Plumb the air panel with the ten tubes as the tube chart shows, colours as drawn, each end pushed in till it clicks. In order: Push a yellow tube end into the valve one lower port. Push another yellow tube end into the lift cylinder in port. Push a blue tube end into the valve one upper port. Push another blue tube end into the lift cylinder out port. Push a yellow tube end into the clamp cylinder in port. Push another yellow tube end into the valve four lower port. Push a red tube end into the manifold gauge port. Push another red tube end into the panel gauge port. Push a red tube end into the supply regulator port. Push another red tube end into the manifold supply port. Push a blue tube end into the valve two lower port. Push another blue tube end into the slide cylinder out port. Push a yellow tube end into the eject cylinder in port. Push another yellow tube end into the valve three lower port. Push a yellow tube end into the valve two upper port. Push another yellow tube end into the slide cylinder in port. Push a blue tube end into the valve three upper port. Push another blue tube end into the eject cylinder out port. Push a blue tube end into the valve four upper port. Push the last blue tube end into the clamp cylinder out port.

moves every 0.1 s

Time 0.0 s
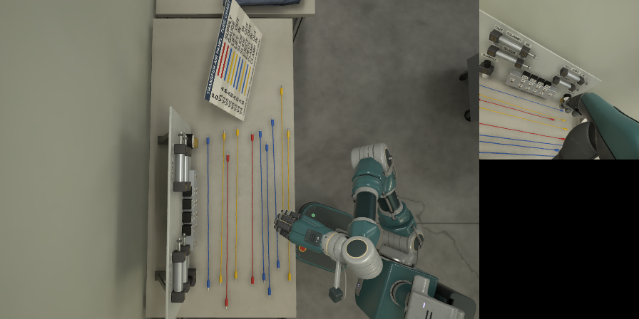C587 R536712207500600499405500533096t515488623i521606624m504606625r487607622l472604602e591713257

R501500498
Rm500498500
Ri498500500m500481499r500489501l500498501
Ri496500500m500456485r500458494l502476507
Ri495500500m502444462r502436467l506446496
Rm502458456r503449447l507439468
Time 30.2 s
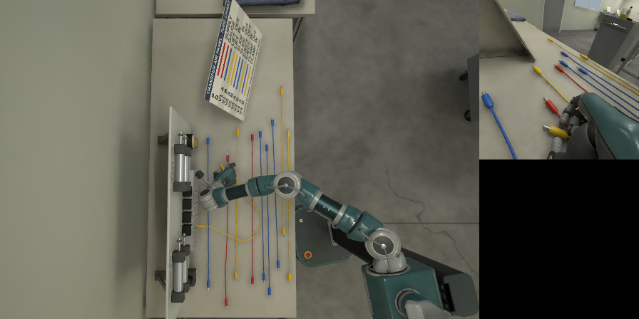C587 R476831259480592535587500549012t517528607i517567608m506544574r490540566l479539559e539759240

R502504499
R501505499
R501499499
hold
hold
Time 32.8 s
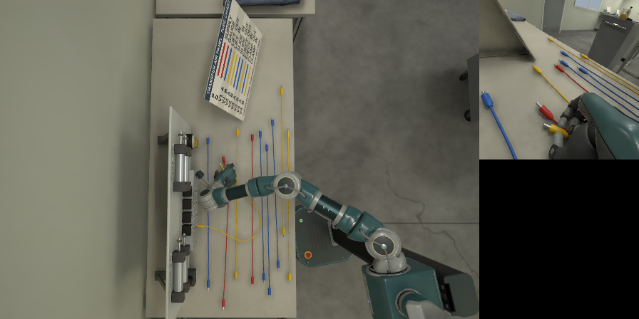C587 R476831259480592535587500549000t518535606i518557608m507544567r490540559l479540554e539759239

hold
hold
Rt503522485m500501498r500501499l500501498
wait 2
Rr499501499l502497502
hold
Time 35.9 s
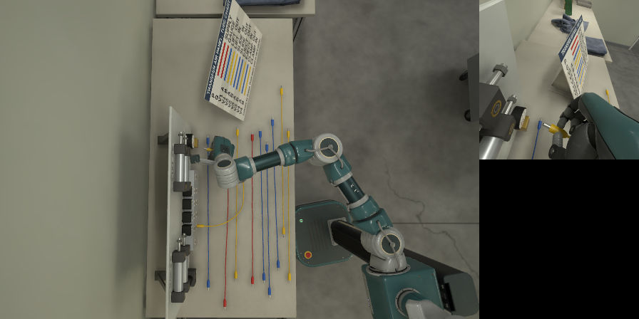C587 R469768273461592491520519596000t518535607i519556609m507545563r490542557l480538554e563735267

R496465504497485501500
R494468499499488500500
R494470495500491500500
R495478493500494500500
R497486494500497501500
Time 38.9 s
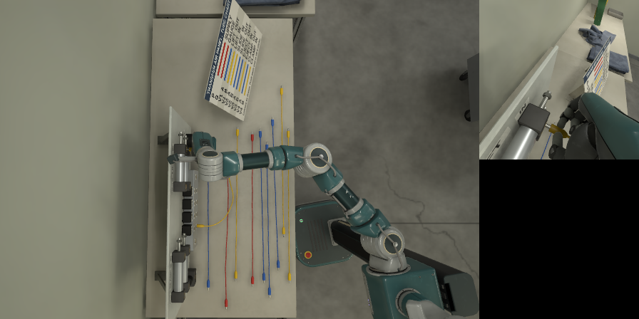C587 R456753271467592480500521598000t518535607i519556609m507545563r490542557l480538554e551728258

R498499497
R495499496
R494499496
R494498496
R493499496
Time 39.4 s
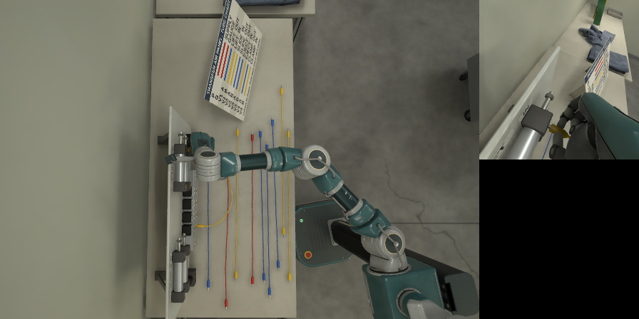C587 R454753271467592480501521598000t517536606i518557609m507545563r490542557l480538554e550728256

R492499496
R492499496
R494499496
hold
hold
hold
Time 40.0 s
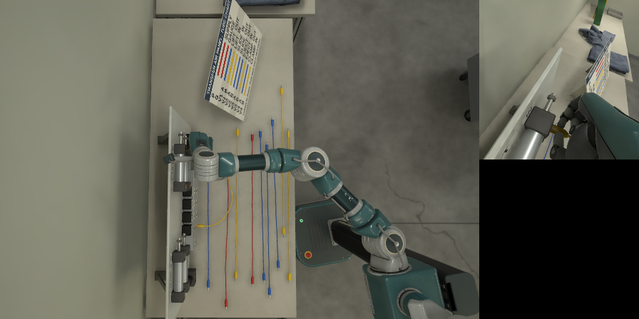C587 R453753271467592480501521598000t517536606i518557609m507545563r490542557l480538554e548727255

R498499496
R502500497
R504500497
R505499497
R505499496
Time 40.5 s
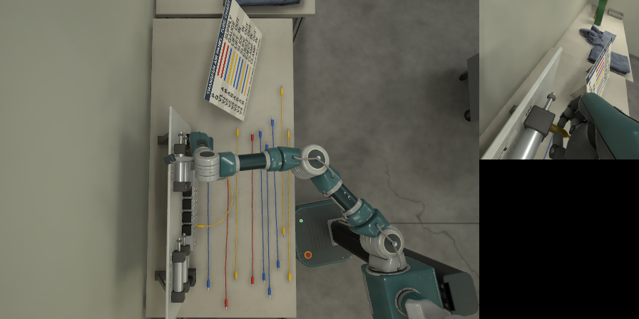C587 R453753271467592480500521598000t518536606i518557609m507545563r490542557l480538554e550728257

hold
hold
R503499497t502517489i504483488l500500501
R502499497t500506497i501493497l500500501
Rt500499500i500501500l501500500
Rl501500500
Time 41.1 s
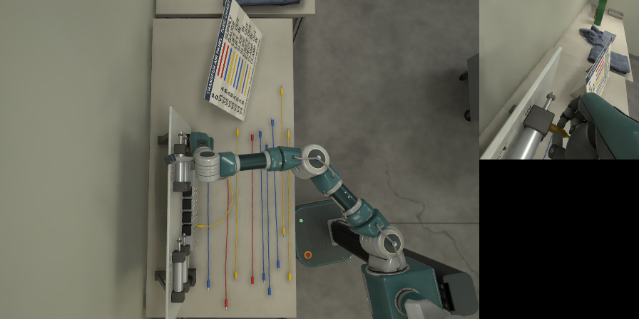C587 R454753271467592480500521598001t519535606i518557609m507545563r490542557l479538554e550728257

Rt500498500i500502500
R503499498t500497500i500502499
R505494499t499493501i499506499m500500502r500499502l500500501
R507488499500499500500t499493501i499509499m500499505r500499504l500500502
R505484492501497500500t499496500i499506499m500500506l500501504
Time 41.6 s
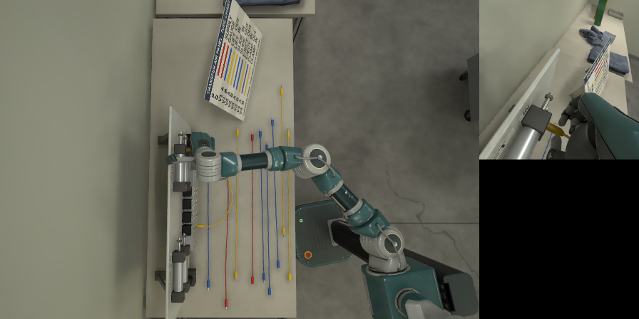C587 R455751270467592480500521598010t518529607i518564608m507544565r490541558l479538555e551727257

R500484481503493501500m500500506r500499506
R492488466504489501500i500499500m500500506l500501503
R487494454504487501500r500499505
R491504449504486502500m500499503r500500502e495500495
R499514449504486502500r500500502
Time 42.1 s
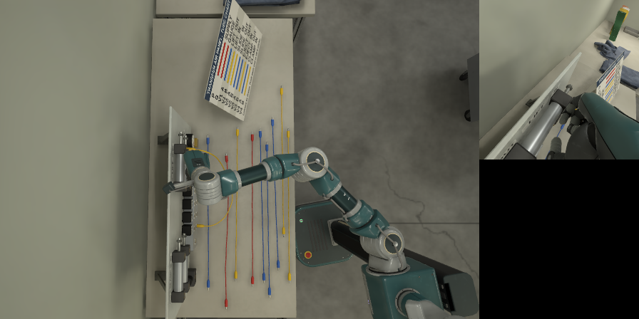C587 R451747252470593480480514597012t518528607i517566608m507544573r490540565l478539559e548726255

R507520453503485502500
R510525454502483503500
R513528455501483503500
R514529455501484502500
R514529455502485502500
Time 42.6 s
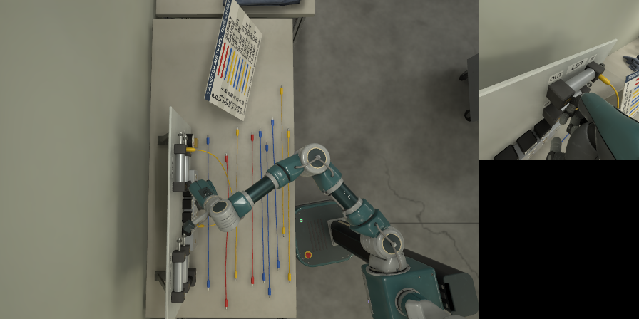C587 R456761227471593476452508587012t518528607i517566608m507543574r490540566l478539559e552732259

R515530456502486502500
R515530456501486501500
R514530456501486501500
R512530454501485502500
R511530454501485502500
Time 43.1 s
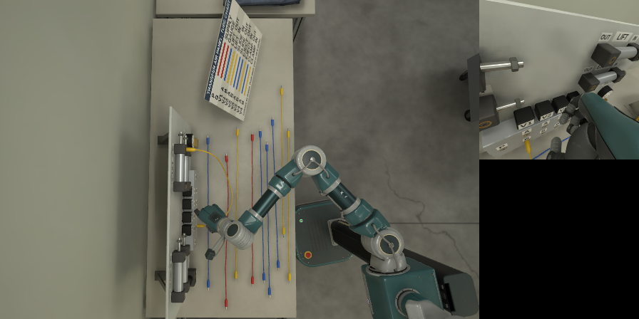C587 R463777203475593472431503572012t518528607i517566608m507543574r490540566l478539559e550738258

R509529453501486502500
R508528453501486502500e488508488
R506528453501485503500
R504527453500484503500
R502527452500484502500
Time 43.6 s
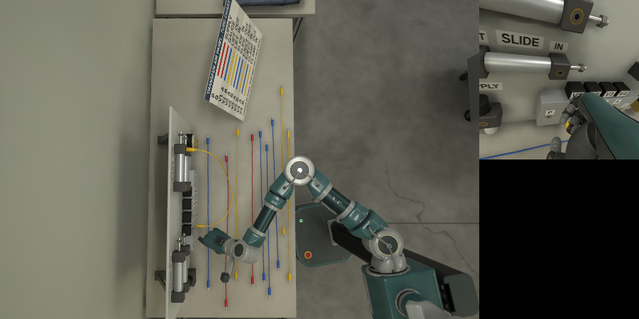C587 R466793178480592467413499550012t518528607i517566608m507543574r490540566l478539559e543743250

R500526452500484503500
R499525451500484503500
R498525451500484503500
R497524451500484503500
R497525452499485503500
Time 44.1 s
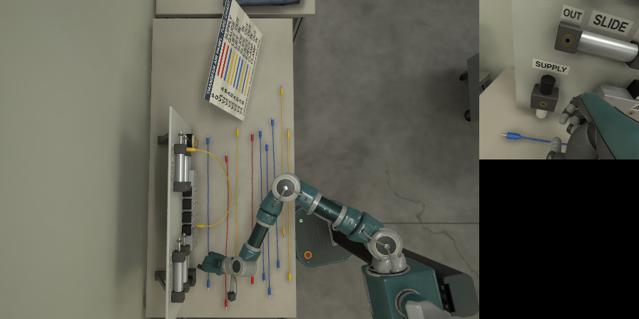C587 R465807151486592463403494522012t518528607i517566608m507543574r490540566l478539559e535751236

R496526454499485503500
R496526459500485503500
R497527470500487503500e493511477
R498527482499490502500
R498522493499493501500
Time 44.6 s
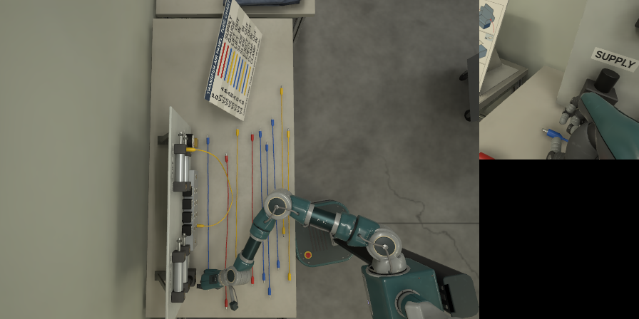C587 R463822132493591459401490497012t518528607i517566608m507543574r490540566l478539559e530758223

R499514499500496501500
R500506500500498501500
hold
hold
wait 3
R500499499
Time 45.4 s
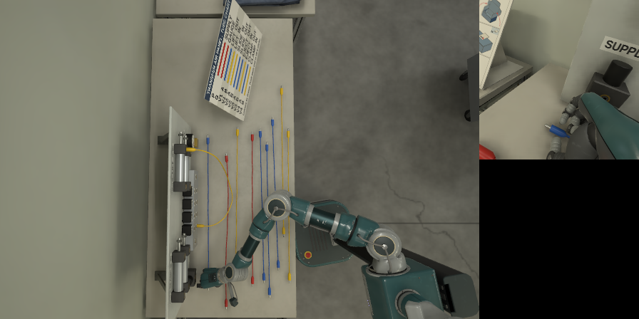C587 R462826132493591459401490493012t518528607i517566608m507543574r490540566l478539559e531760222

hold
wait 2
R501500500
R499502500500502500500
R497503499500503500500
R497503498500503501500
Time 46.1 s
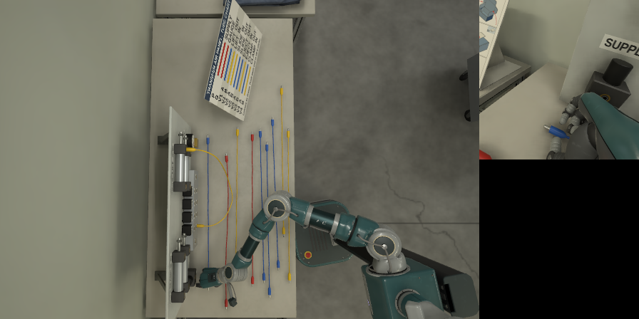C587 R461827132493591459401490495012t518528607i517566608m507543574r490540566l478539559e531761221

R497503499500503501500
R498504499500503500500
R499504499500502500500
R500505499
R501506500
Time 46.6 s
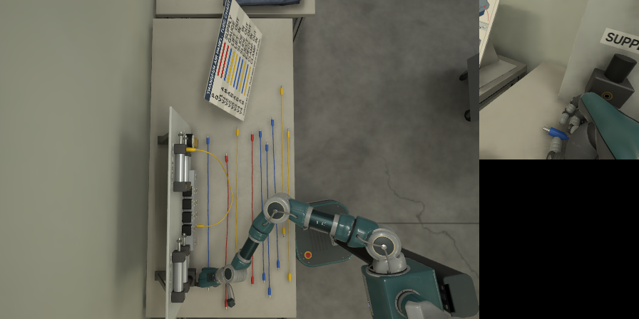C587 R460829132491591459401489499012t518528607i517566608m507543574r490540566l478539559e531763219

R501506500
R501505499
R501504499
R501505499t499500500
R501499499
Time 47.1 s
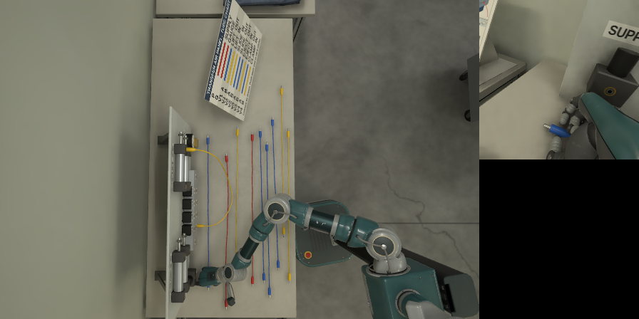C587 R459831132490591459401489499011t518528606i517566608m507543574r490540566l478539559e531764219

hold
hold
hold
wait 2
Rt500502501i500497500
R501500500t500505500i500495500
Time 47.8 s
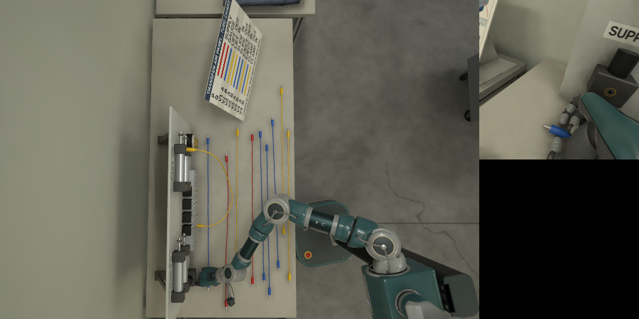C587 R459831132491591459401489499011t517528606i517566608m507543574r490540566l478539559e531764219

Ri501495500
Ri501495500
Ri501495500
R502500499t500501500i500495500
Rt500502500i500495500
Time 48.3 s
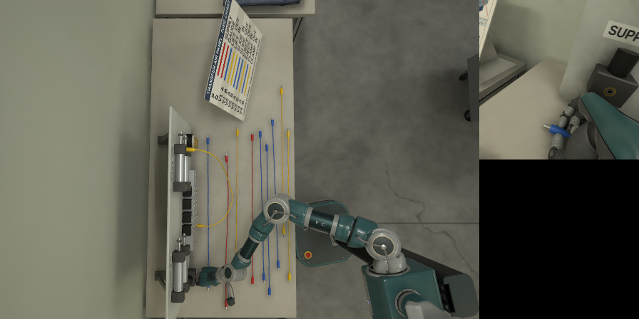C587 R459831132491591459401489499002t517533606i518558608m507543574r490540566l478539559e531764219

Rt500502499i500496498r500500499
Rt501511494i502489492m500500498r500500497l501501498
Rt502518489i504482487m500500497
Rt503520487i505481486m500500497r500500497l501501497
R501500499t502518490i504482489m500500497r500500497
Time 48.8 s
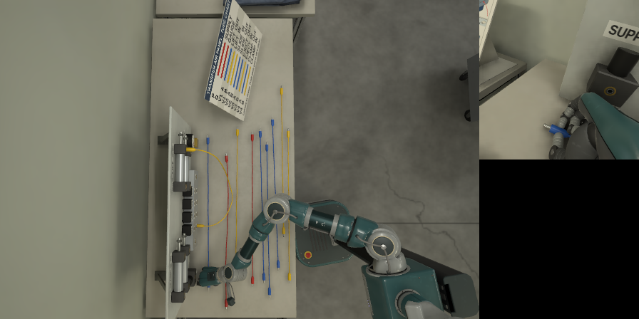C587 R460831132491591459401489499000t518535605i519557608m507543571r490540563l479540557e531764219

Rt502513493i503486492m500500497l500500498
Rt501509496i502489495m500500497r500500497l500500498
Rt501512494i502487492m500500497l500500498
R501501499t501511494i502488493m500500497r500501497l500501498
Rt501513493i502486491m500500497r500501497l500501498
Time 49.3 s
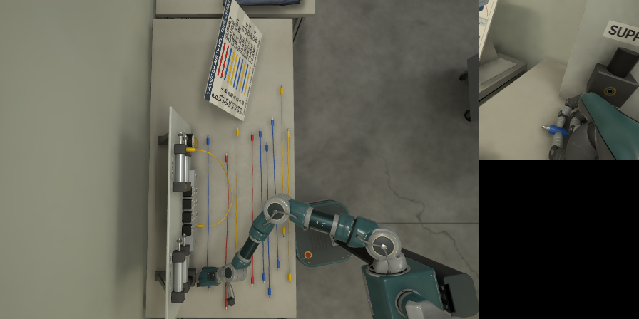C587 R460831132491591459401489499000t517534606i523556608m507543567r490540559l478540554e531764219

Rt502516491i499485490m500500497l500501498
Rt504518489i498484489r500501498l500501498
Rt504520488i502481487m500501498
Rt504521486i505480485r500501499
Rt504521487m500501499r500501499
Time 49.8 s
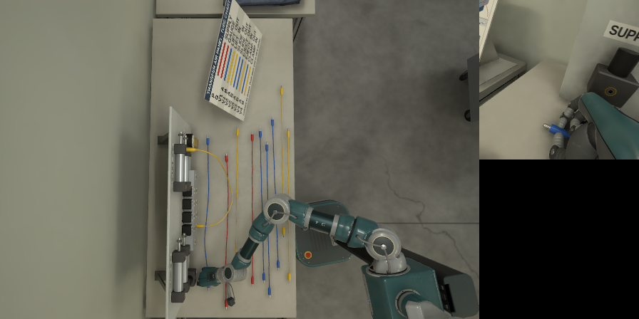C587 R459831132491591459401489499000t517535606i519556608m507544563r490542557l478542551e531764219

hold
Rr499501499l502497503
hold
hold
Rl501499501
Rl501499501
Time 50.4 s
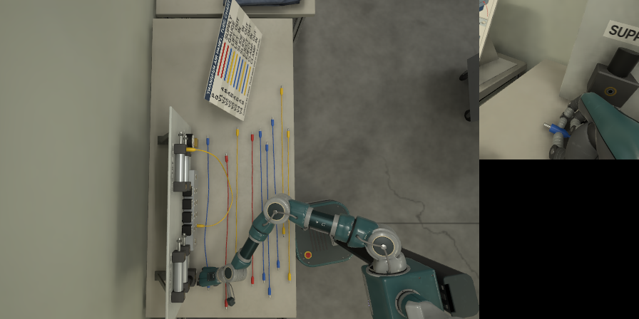C587 R459831132491591459401489499000t518535606i519556608m507545563r490543556l479538554e531764219

hold
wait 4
R502495500
R503487500500501500500
R507477498500502500500
R513471497500503500500
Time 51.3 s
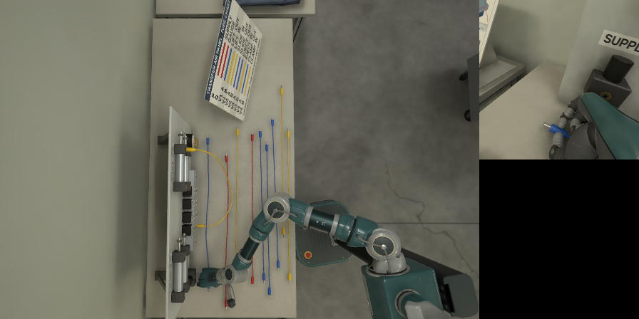C587 R461826132490591459401489501000t518535606i519556608m507545563r490543556l479538554e531762220

R522467495500505500500
R530465493500508500500
R535464492501509500500
R537463492501509500500
R537463492500509500500
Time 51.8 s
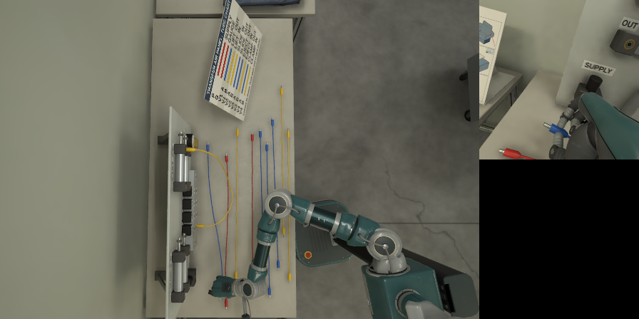C587 R476808129484591461402489514000t518535606i519556608m507545563r490543556l479538554e530757224

R537464491500510499500
R537464491501510499500
R537464491501509500500
R537463491501509500500
R538463491501510499500e489474476
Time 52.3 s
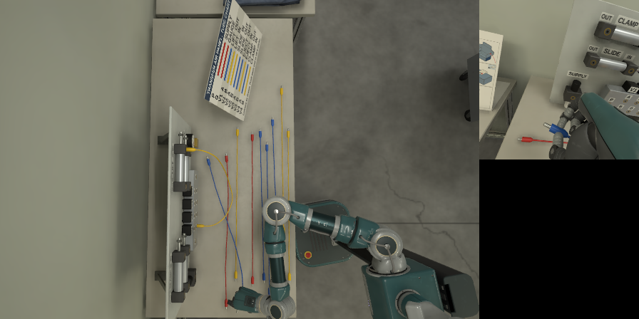C587 R495789126478591465406489531000t518535606i519556608m507545563r490543556l479538554e527751217

R538463490500510499500e489459473
R537464491501510499500
R537464491501510499500
R537465491501509499500e501433467
R537464491501509500500e508414467
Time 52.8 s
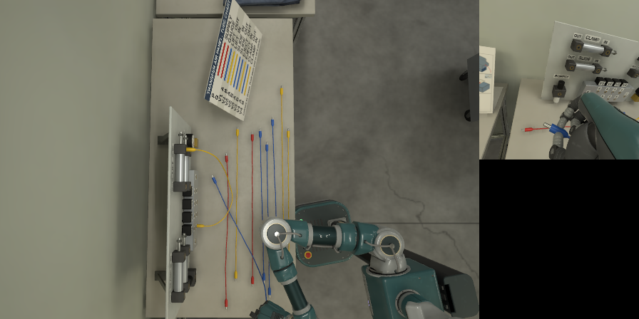C587 R514770122473591469413490548000t518535606i519556608m507545563r490543556l479538554e523728201

R538462493501511500500e515425468
R538464495501512499500e520438470
R535465499501514499500e526439474
R527473508501516499500e527449485
R515485518501518499500e525459497
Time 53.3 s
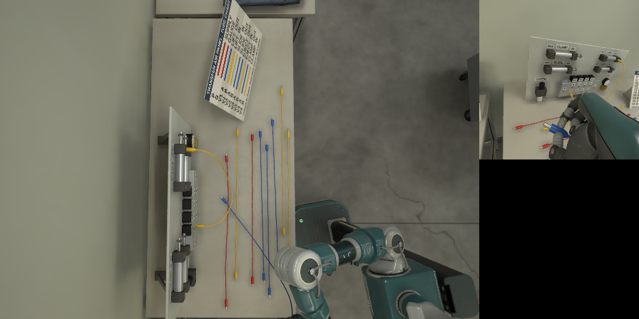C587 R532751122466591477427489567000t518535606i519556608m507545563r490543556l479538554e535694188

R498501528501518498500e521468509
R485514535500516498500e518474516
R478522536500514499500e514481517
R475525534500512500500e504495517
R474525532501510500500e493509519
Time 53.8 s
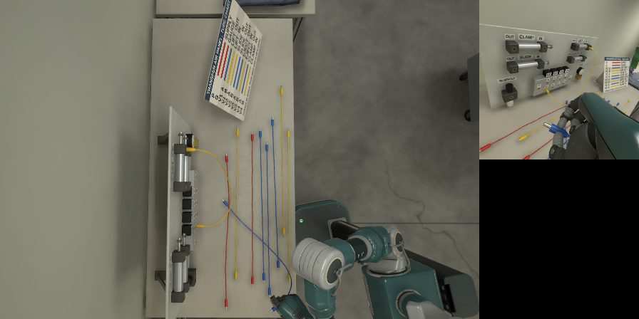C587 R524759140462592487448490585000t518535606i519556608m507545563r490543556l479538554e543682195

R474526532501509499500e488515520
R474526532500510500500
R475526532500510500500
R475526531501510500500
R474526531501509500500
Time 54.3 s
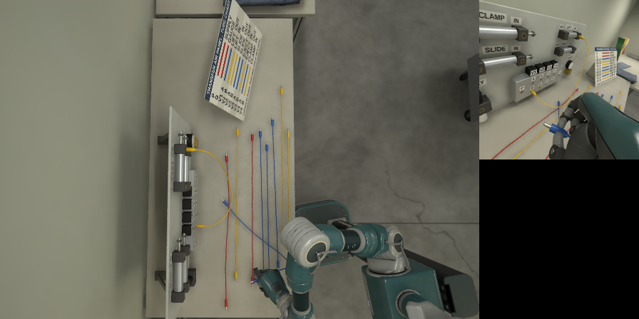C587 R509773158462592495464490593000t518535606i519556608m507545563r490543556l479538554e537691206

R474526531500509500500e490525522
R474526532500510500500
R474526533500510500500
R474526532500509501500
R474526531500509501500
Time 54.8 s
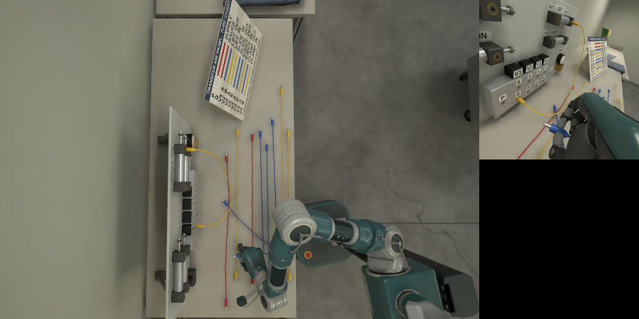C587 R493788176462592502481490598000t518535606i519556608m507545563r490543556l479538554e532703216

R474525531501510500500e494529517
R474525531501510500500e494533517
R473525531500510500500e496535519
R472522527500509501500e496529511
R472517522500507501500e496521502
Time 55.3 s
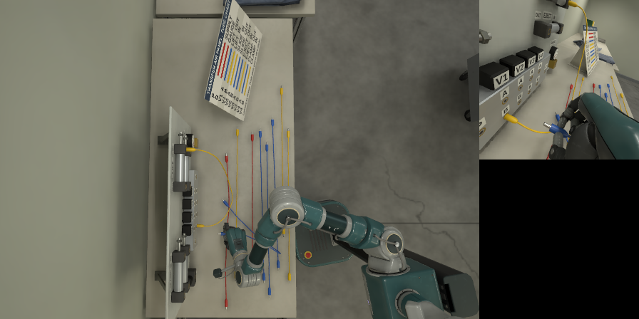C587 R478802193463593509499490599000t518535606i519556608m507545563r490543556l479538554e530719224

R471511513500504500500e496519499
R472506507e496519498
R478502503e497513497
R486499500e497505494
Re498502496
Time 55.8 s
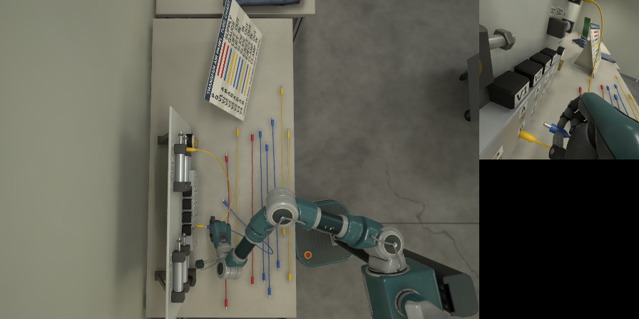C587 R465805198464593510503490599000t518535606i519556608m507545563r490543556l479538554e528726222

hold
R501500499
R501499499500500501500
R501499499
hold
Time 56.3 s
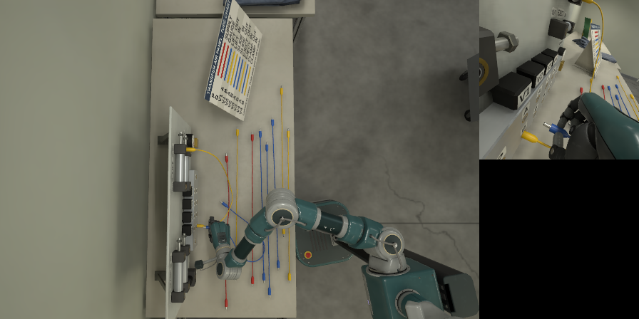C587 R464805197463592510503490599000t518535606i519556608m507545563r490543556l479538554e528726222

hold
R495499499500499498500
R489499498500499497500
R487499497500499496500
R488499497500499497500
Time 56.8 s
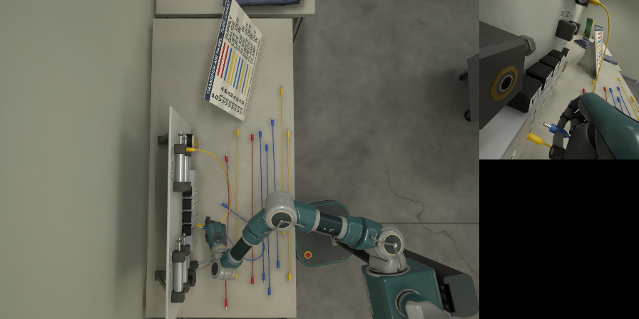C587 R460805197467594510501490599000t518535606i519556608m507545563r490543556l479538554e527727220

R491498498500499498500
R495499499
R497499500
R498499499
R498499499
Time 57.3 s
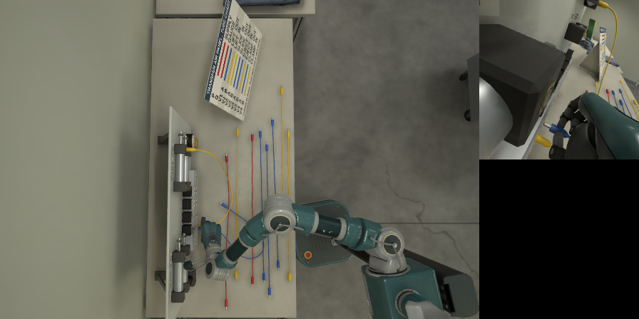C587 R456805197469595509500490600000t518535606i519556608m507545563r490543556l479538554e526728217

R498499499
R497499500
R497499499
R498499499
hold
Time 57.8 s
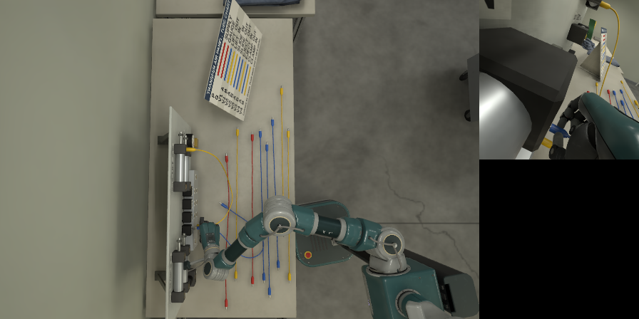C587 R455805197469595509500490600000t518535606i519556608m507545563r490543556l479538554e526728216

hold
hold
hold
R498498499
R496498499
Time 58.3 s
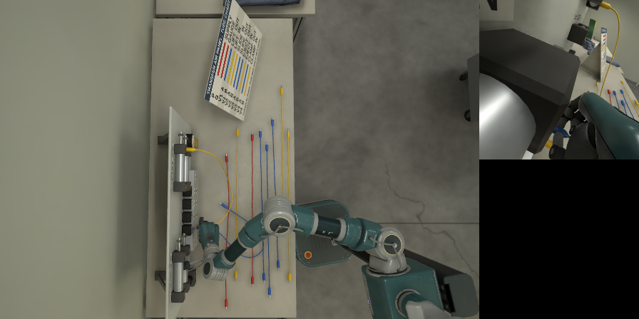C587 R454805197469595509500490600000t518535606i519556608m507545563r490543556l479538554e526728216

R495499498
R494499498
R493499498
R492499498
R493499498
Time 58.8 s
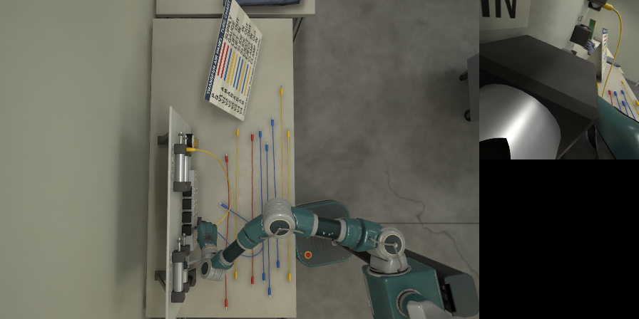C587 R453805197469595510500490599000t517535605i518556608m507545563r490543556l479538554e525730214

hold
hold
R498499499
R501499499
R503499499
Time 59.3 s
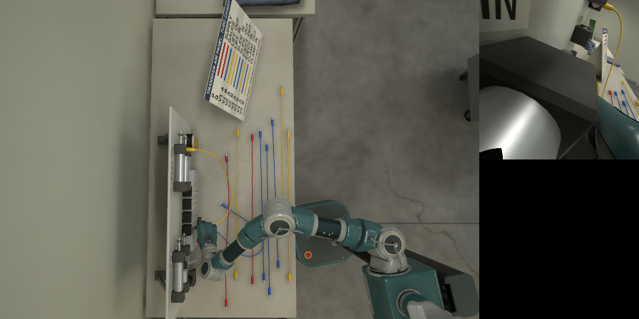C587 R453805197468594509500490600000t517535605i518556608m507545563r490543556l479538554e525729215

R505499499
R505499498
R505499498
hold
hold
